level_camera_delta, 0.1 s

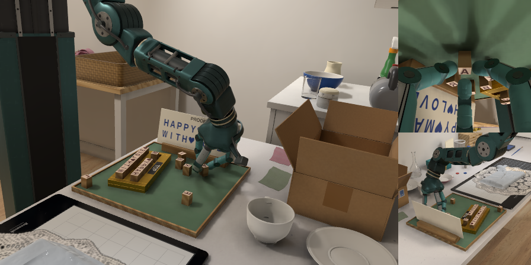R 37 360 756, -27 88 39, -96 -24 -11, 19, tips 0 -20 152, 17 10 152, -11 7 149. Base. Camera 399, 3 35 94, 100 -8 0

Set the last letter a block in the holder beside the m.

R500500500500500500505t500500500i500500500m494503502 B500500500
